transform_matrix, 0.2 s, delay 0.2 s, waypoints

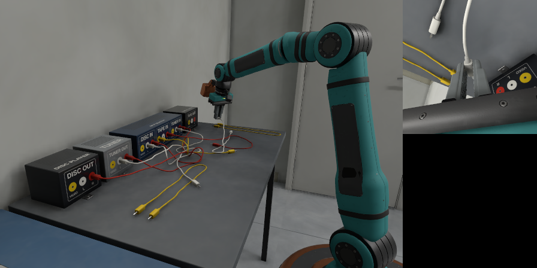R 607 -520 886, 18 -18 -97, 70 72 -1, 12. Camera 360 769 1198, 24 -93 -29, -97 -25 1
matrix: -0.697 0.695 0.176 0.607 0.670 0.719 -0.185 -0.520 -0.255 -0.011 -0.967 0.886; gripper: 0.012

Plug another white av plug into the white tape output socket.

matrix: -0.954 0.157 0.255 0.683 0.150 0.988 -0.046 -0.533 -0.259 -0.005 -0.966 0.879; gripper: 0.000
